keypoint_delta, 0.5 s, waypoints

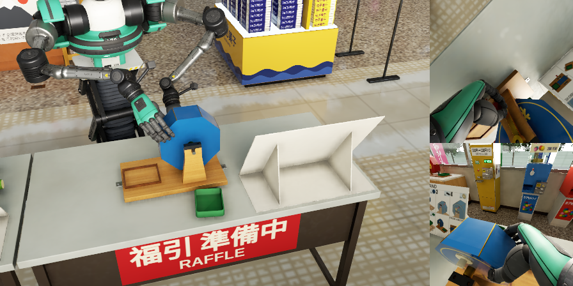R -164 749 1174, 55 82 14, 24 0 -97, 75, tips 15 3 124, 21 92 125, 4 93 125, -12 93 121, -28 89 109. L -119 862 1315, 24 0 -97, -16 -99 -4, 8, tips 14 -41 124, 21 -50 123, 4 -78 125, -13 -48 119, -28 -80 110. Base. Camera 951, -1 57 82, 100 1 0

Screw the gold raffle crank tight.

R500500500503499486496500515t500522499i500486501m500495500r500496500l500500500 L559459514501509501498492500t502496499i499504498m500501500r500500500l501500500 B500500500
